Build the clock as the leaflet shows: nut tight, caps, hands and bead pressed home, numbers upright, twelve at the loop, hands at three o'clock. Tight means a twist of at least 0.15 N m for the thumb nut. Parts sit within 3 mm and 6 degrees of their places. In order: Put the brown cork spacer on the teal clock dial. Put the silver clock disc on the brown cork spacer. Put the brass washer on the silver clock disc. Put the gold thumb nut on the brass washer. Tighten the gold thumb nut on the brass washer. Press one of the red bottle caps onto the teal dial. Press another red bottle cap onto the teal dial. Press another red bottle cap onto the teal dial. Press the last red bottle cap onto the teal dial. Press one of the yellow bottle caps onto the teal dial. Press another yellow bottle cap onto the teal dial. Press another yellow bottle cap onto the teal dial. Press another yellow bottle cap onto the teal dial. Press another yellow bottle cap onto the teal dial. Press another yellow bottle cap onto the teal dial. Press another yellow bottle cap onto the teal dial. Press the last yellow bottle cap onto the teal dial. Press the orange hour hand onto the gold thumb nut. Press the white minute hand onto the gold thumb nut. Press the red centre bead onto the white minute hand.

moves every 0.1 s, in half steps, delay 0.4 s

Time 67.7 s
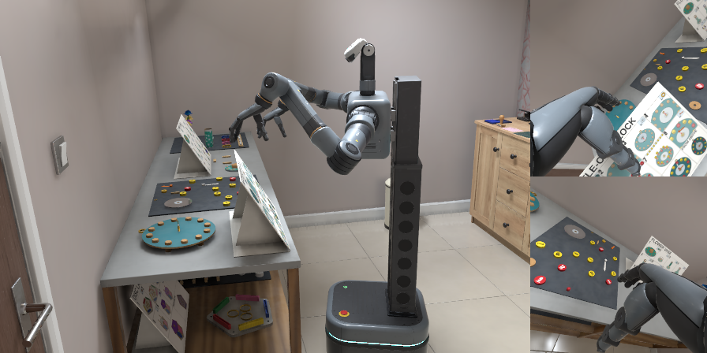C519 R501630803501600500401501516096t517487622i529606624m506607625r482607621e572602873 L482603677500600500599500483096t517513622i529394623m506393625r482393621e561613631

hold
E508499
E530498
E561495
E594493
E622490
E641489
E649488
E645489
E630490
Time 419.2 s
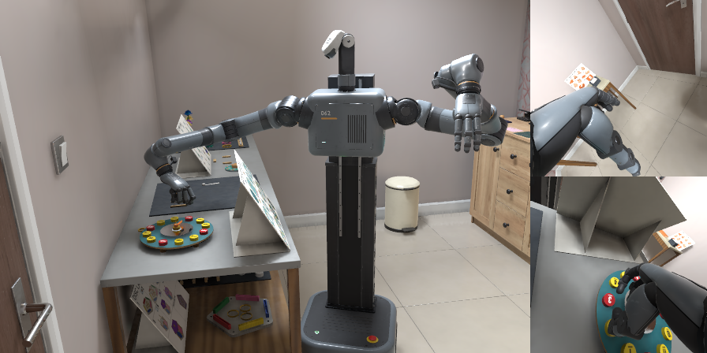C519 R412668686500600499579500439014t518525607i526568609m506544575r487540566e459610752 L636591582500600500527500596096t517513622i529394623m506393625r482393621e690602655

R502506598500542500500
R503508615500548500500e568502580
R505510621500548500500e572496576
R505510623500546500500e577510562
R503510621500542500500e577534540
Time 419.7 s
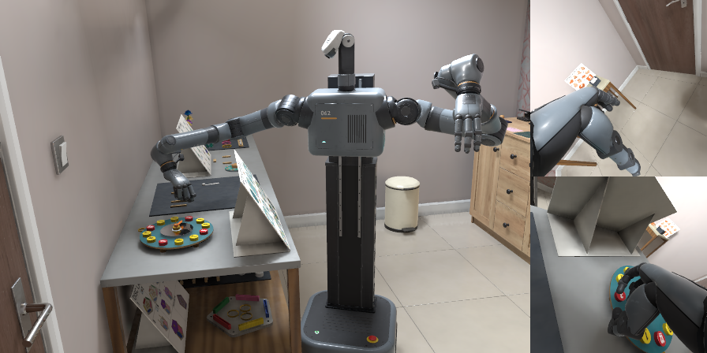C519 R412669699500600499563499423014t518525607i526568609m506544575r487540566e468611766 L636591581500600500527500596096t517513622i529394623m506393625r482393621e690602656

R505512623500540498500e570546524
R505514621500536498500e561544513
R505516621500532498500e550532508
R503516619502528500500
R503514621502526500500
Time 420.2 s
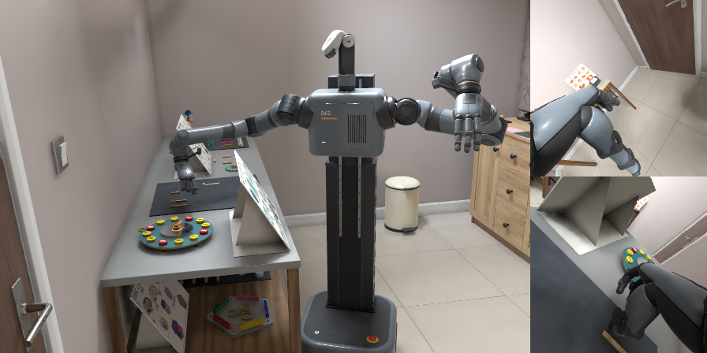C519 R412671731500600499526499403014t518525607i526568609m506544575r487540566e488617780 L636591581500600500527500596096t517513622i529394623m506393625r482393621e690602655

R503514621502522500500
R503516621500520500500
R503516619500516500500
R503516615502512498500
R503516594502508500500
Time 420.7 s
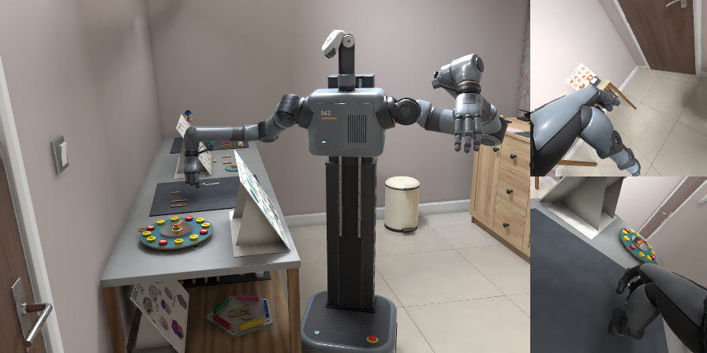C519 R413675764500600499498499400014t518525607i526568609m506544575r487540566e497620783 L636591581500600500527500596096t517513622i529394623m506393625r482393621e690602655

R502516576502504500500
R500514552502502500500
R498512530
R499508512
R500502502
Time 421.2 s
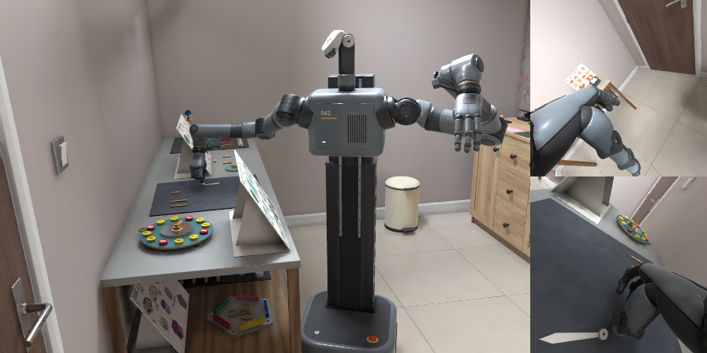C519 R414679791500600499486499401014t518525607i526568609m506544575r487540566e493616782 L636591582500600500527500596096t517513622i529394623m506393625r482393621e690602655

hold
hold
hold
hold
hold
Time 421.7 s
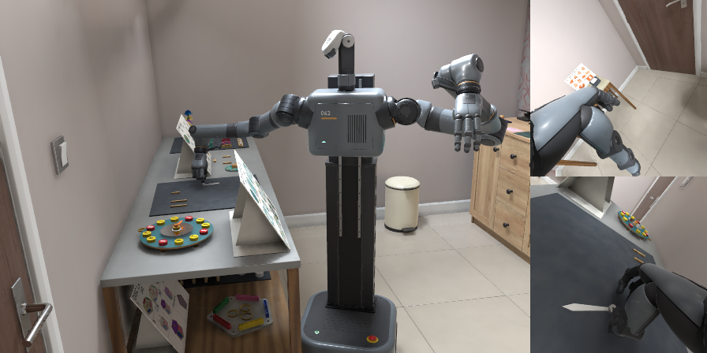C519 R414681799500600499485499401014t518525607i526568609m506544575r487540566e487614780 L636591581500600500527500596096t517513622i529394623m506393625r482393621e690602655

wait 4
R500502500
R498506500500496500500
R496508502500492500500
R494510502500490500500
R496510502500490500500
R498510502
R500510502
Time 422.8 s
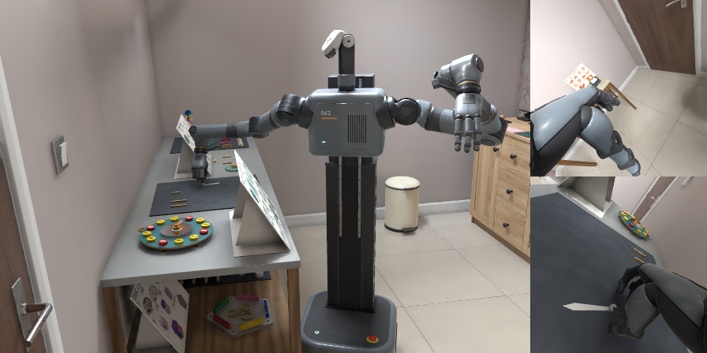C519 R414682799500600499487499401014t518525607i526568609m506544575r487540566e484614779 L636591581500600500527500596096t517513622i529394623m506393625r482393621e690602655

R500510500
R500510500i500499499
R500508500t500501500
R500508500t500506499i499494498m500500499r500500499
R500506500t500502500i500498500m500500501r500500501
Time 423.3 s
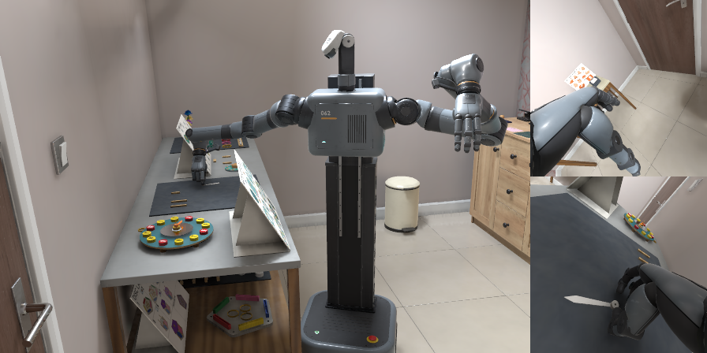C519 R413685800500600499492499400014t518525607i526568609m506544575r487540566e479613776 L636591581500600500527500596096t517513622i529394623m506393625r482393621e690602655

R500504500t500505499i499496499m500500499r500500499
R500502500t501510496i499491496m500500497r500500498
R500504500t500499500i500499500m500500501r500501500
Ri500503502m500500501r500500501
R500500500t499494503i500506503m500500502
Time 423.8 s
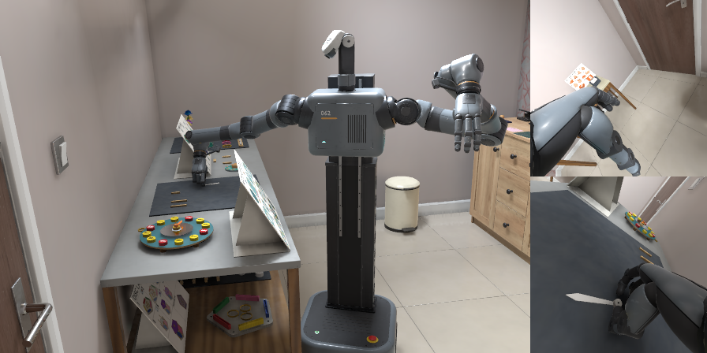C519 R413687800500600499492499400009t518529607i526564608m506544575r487540566e477613774 L636591581500600500527500596096t517513622i529394623m506393625r482393621e690602655

hold
Rt500499501i500501501
hold
Ri500499500
hold
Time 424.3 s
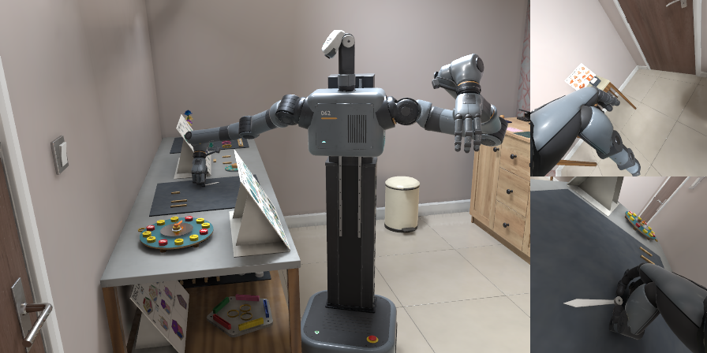C519 R413687800500600499492499400009t517528607i526564609m506544575r487540566e476613773 L636591581500600500527500596096t517513622i529394623m506393625r482393621e690602655

hold
R500496500
R500492500
hold
hold
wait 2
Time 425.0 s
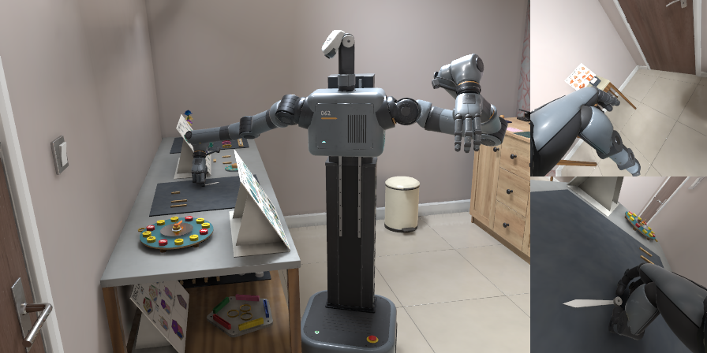C519 R413687800500600500492500400010t517528608i526564609m506544575r487540566e477613774 L636591581500600500527500596096t517513622i529394623m506393625r482393621e690602655

hold
R500500498
Rt500503500i500497500
Rt500505500i500495500
Ri500495500
Ri500495500
Ri500495500
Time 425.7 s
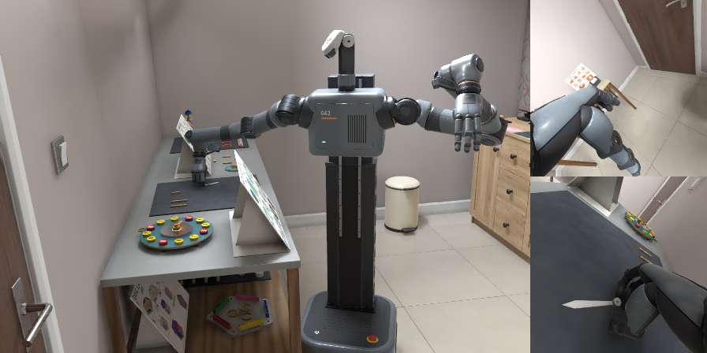C519 R413686799500600499492499400010t517528608i526564609m506544575r487540566e478613774 L636591581500600500527500596096t517513622i529394623m506393625r482393621e690602655

Rt500502500i500495500
Rt500501498i500497498
R500500500t501502498i500497497m500500499r500500499
R500500500t501505498i500495497m500500498r500500498
R500496500m500500497
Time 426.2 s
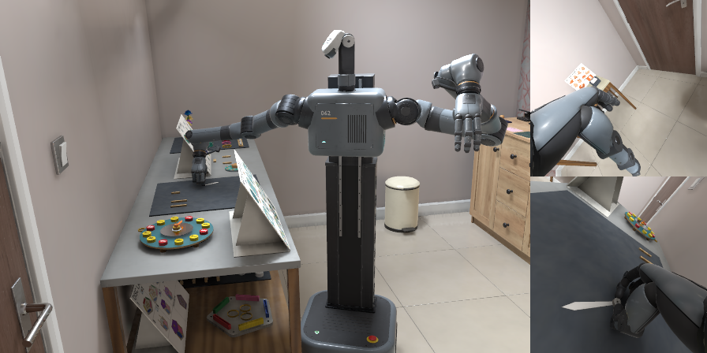C519 R413686799500600499492499400002t517532608i525557610m506544575r487540566e478613774 L636591581500600500527500596096t517513622i529394623m506393625r482393621e690602655

R500490500t501506498i500495498m500500497r500501498
R500482498t501506497i500494497r500501498
R500478500t501507497i500493497m500500498
R502480500t501508497i499492496r500500498
R500484500
